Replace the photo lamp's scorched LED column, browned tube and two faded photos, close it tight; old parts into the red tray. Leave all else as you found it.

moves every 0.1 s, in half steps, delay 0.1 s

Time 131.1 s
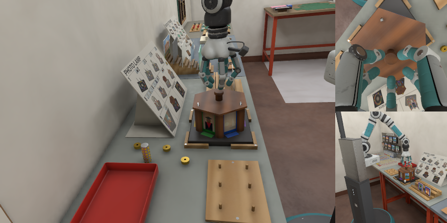C529 R533576434500600500405500532046t500469646i530491647m518525646r482525646l471491646e589440392

hold
R500514500
R500530500502500501500
R502542501
R503546500t500501500i498500500m499499500r501499500l501500500
R503538500t500505500i495501500m497496500r503496500l505501500
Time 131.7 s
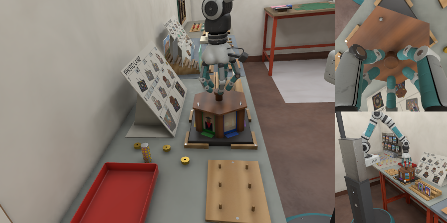C529 R533582434500600500405500532046t500469646i530491647m518525646r482525646l471491646e586442394

R501524498t500508500i492502500m495494500r505493500l508502500
R500510500t500510500i490503500m494492500r506491500l510503500
Rt500511500i489504500m493491500r507490500l511504500
R503498500t500511500i488504500m493490500r507490500l512504500
Rt500503499i495502498m497496498r503496498l504502498
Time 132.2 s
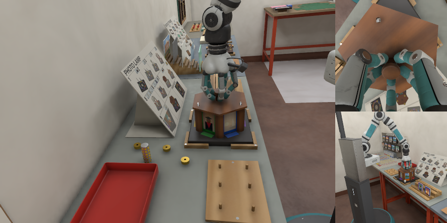C529 R533588434500600500405500532026t500479647i520493647m512517647r488517647l480493647e582445397

Rt500506495i489503493m494491493r506491493l510503493
Rt500512491i481506486m489485487r511484486l518505487
Rt500514491i480507486m488483487r512483486l520506487
Rm489485488r512485488l519506488
hold
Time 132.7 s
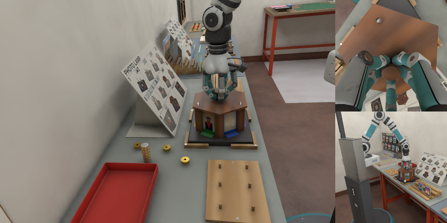C529 R533588434500600500405500532018t500482645i516495646m510514645r490513645l484494646e582445397

Ri481506488
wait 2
R501488498
R501476498
R502458491
R501446478
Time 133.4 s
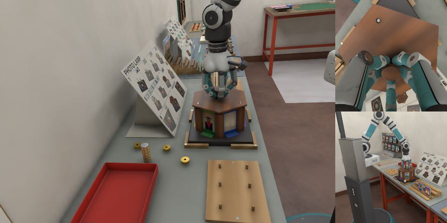C529 R533586434500600500405500532018t500483645i516495646m510514645r490513645l484494645e584444396

R498458449
R497480420
R496500402
R495510396
R494512394
